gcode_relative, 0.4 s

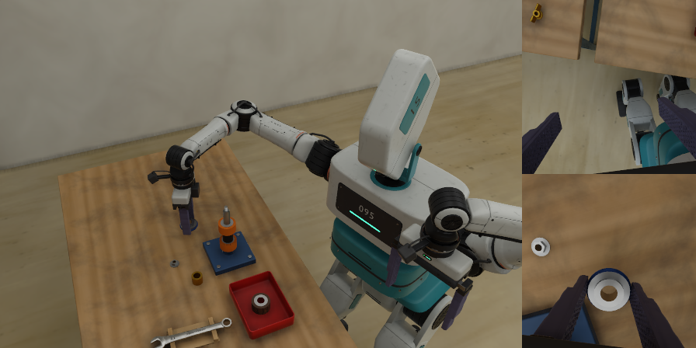R 401 -467 63, 0 0 -100, -68 -74 0, 55. L 279 247 300, 0 0 -100, 0 -100 0, 128. Base. Camera 924 501 1129, -50 -59 -63, -76 65 0

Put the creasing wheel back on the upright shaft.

T1 G91 G1 X-11.8 Y33.6 Z87.9 A0.0 B0.0 C0.0 S45.8
